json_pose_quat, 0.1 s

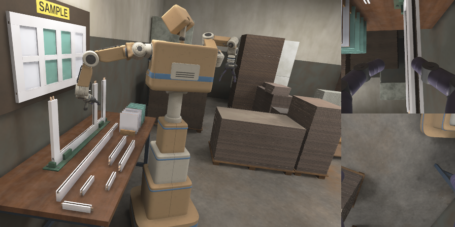R 170 -496 1228, 0 0 -100, 0 100 0, 126, tips 0 -74 146, 0 74 147. L 250 546 973, 79 -33 -51, 38 93 -1, 32, tips 0 25 146, 0 -24 146. Base. Camera -1398 512 1453, 90 -31 -30, -29 -95 11
{"right": {"position": [0.170, -0.496, 1.228], "rotation": [0.001, 0.000, -1.000, 0.000], "gripper": 0.126, "thumb": [0.000, -0.074, 0.146], "index": [0.000, 0.074, 0.147]}, "left": {"position": [0.250, 0.546, 0.973], "rotation": [0.484, 0.165, 0.854, -0.099], "gripper": 0.032, "thumb": [0.000, 0.025, 0.146], "index": [0.000, -0.024, 0.146]}, "base": [0.000, 0.000, 0.000]}

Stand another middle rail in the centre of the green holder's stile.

{"right": {"rotation": [0.002, 0.000, -1.000, 0.000]}, "left": {"position": [0.217, 0.510, 0.964], "rotation": [0.448, 0.169, 0.873, -0.092], "gripper": 0.024, "thumb": [0.000, 0.019, 0.145], "index": [0.000, -0.016, 0.144]}, "base": [0.000, 0.000, 0.001]}
